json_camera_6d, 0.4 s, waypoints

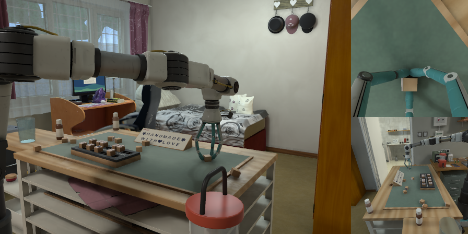R 148 163 1213, 0 99 17, -30 16 -94, 20, tips 0 -6 199, 6 4 200, -31 18 202. Base. Camera 398, 0 -99 -17
{"arm": {"position": [0.148, 0.163, 1.213], "rotation": [0.955, 0.047, -0.292, -0.296, 0.164, -0.941], "gripper": 0.020, "thumb": [0.000, -0.006, 0.199], "index": [0.006, 0.004, 0.200], "middle": [-0.031, 0.018, 0.202]}, "base": [0.000, 0.000, 0.000]}

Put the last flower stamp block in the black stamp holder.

{"arm": {"position": [0.147, 0.151, 1.211], "rotation": [0.958, 0.047, -0.283, -0.287, 0.164, -0.944], "gripper": 0.005, "thumb": [0.000, -0.006, 0.199], "index": [0.004, 0.002, 0.200], "middle": [-0.028, 0.015, 0.202]}, "base": [0.000, 0.000, 0.000]}
